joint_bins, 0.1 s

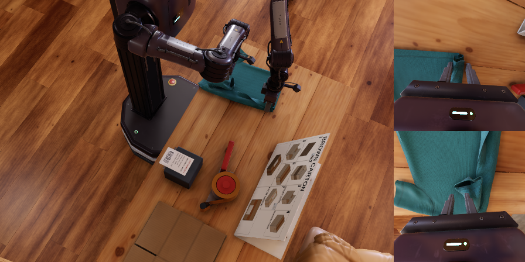R joints 84 -8 -117 93 -68 -7 0, 318 68 47, 1 -7 -100, 20 -98 7, 25. L joints 84 12 -120 70 -49 7 -17, 534 30 28, 4 -18 -98, 19 -97 18, 32. Torso joints 774. Base. Camera 713 -864 1624, -21 36 -91, 86 51 0

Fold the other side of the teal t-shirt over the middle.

129 132 129 133 131 126 128 58 128 128 128 128 128 128 128 74 128 128 128 128
